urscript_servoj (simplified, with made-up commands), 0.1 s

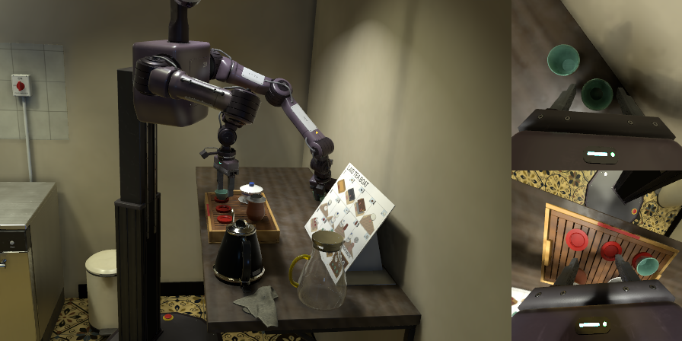R joints 80 2 -113 114 -73 -19 153, 239 25 999, 0 0 -100, -75 66 -1, 69. L joints 71 26 -123 49 -55 -15 18, 566 393 882, 12 46 -88, 97 -26 0, 77. Torso joints 926. Base. Camera 828 -1590 1640, -27 91 -31, 95 30 6
right: servoj([1.3893, 0.0308, -1.9692, 1.9983, -1.2788, -0.3386, 2.6751])
right: rq_move(94)
left: servoj([1.2469, 0.4507, -2.1537, 0.8528, -0.9659, -0.2695, 0.3183])
left: rq_move(77)
set_torso([0.926])
set_base([0.000, 0.000, 0.0000])

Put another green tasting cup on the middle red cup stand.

right: servoj([1.3891, 0.0314, -1.9694, 1.9978, -1.2782, -0.3383, 2.6735])
left: servoj([1.2402, 0.4457, -2.1544, 0.8426, -0.9581, -0.2706, 0.3168])
left: rq_move(147)
set_base([0.000, 0.000, 0.0001])
